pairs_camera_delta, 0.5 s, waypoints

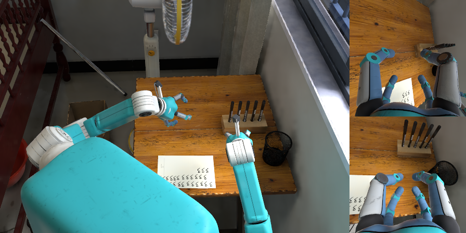R 214 86 1215, 15 -7 99, 78 62 -8, 29, tips 0 -21 123, 21 0 123, 0 21 123, -21 0 123. L 19 -19 1315, 55 10 83, 42 -89 -18, 70, tips 0 41 123, 42 0 123, 0 -42 123, -42 0 123. Base. Camera 1773, 0 -68 -73

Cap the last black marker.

done
